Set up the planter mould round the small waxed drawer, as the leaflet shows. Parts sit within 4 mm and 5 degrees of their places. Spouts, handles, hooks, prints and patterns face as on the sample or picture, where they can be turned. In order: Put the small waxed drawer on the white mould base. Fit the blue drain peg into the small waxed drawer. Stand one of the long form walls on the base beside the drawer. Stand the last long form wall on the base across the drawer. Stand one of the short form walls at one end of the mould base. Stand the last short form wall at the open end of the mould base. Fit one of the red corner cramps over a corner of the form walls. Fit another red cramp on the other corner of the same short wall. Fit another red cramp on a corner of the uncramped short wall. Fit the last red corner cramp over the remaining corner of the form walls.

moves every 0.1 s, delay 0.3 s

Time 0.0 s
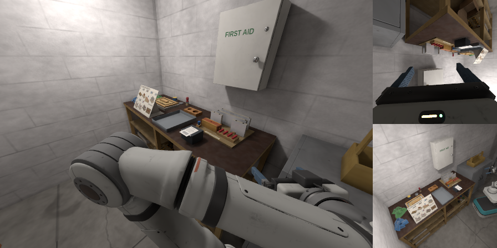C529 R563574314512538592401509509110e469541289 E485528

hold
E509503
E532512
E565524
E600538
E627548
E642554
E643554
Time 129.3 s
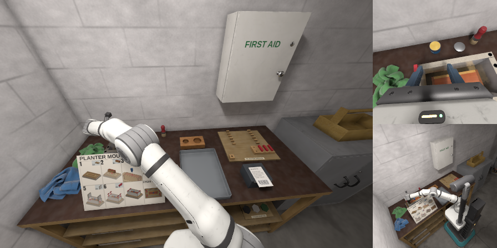C536 R400632405504575567600500494064e468559313 E495536

R561504500499512500500
R562504501498511499500
R561504500498511499500
R561504501499511500500
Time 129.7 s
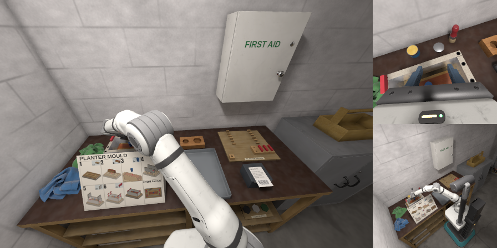C536 R422634405513575565598500480064e479548313 E495536

R561504500499512500500
R561503500499512500500
R561504500499512500500
R561504500499511500500
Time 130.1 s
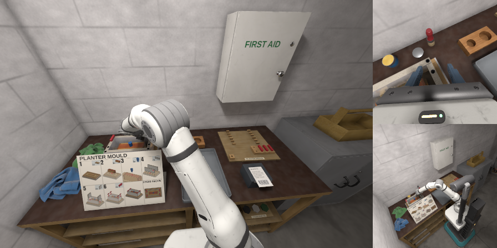C536 R447636405522576561594500466064e489542312 E495536

R561504500499511500500
R560504501499511500500
R560504500499512501500
R561504500499512501500
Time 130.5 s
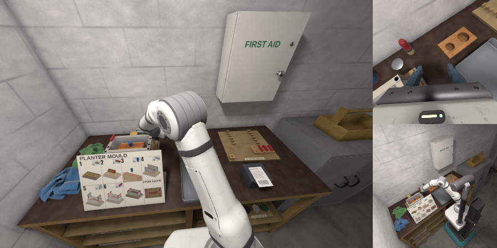C536 R471637405531577555587500451064e499537313 E495536

R561503500499512500500
R560504500499511500500
R560504500499511500500
R561504499499511500500
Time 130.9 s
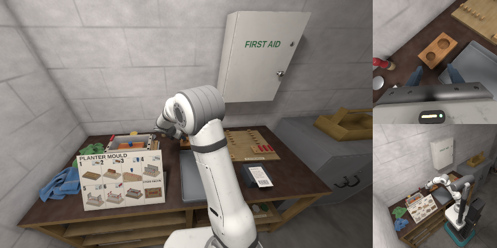C536 R496639405539578549578500438064e508534314 E495536

R561504500499511500500
R560504500500511501500
R560503500500512501500
R560503499500512500500
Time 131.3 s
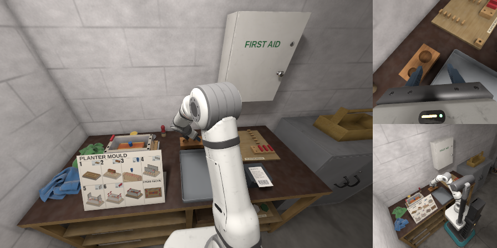C536 R520641405545579541568499426064e517533315 E495536

R560504499499511500500
R560505499499511501500
R560504500499511501500
R560504500500511500500
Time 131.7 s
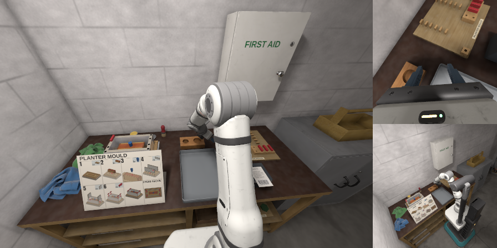C536 R548643405551580532554500416064e526534318 E495536

R560504500500511500500
R560504499500512501500
R559503499500512501500
R559503499500511501500
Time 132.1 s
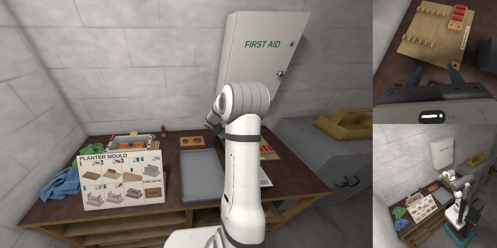C536 R572645405554581523540500408064e536536322 E495536

R559504499500511500500
R560504500500511500500
R559504500500511500500
R555503499500510501500
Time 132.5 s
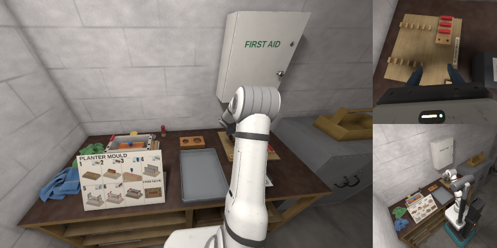C536 R593646404555582515527500404064e547540326 E495536

R548503499500509501500
R535502500500507500500
R522502500500504500500
R510500500500502500500
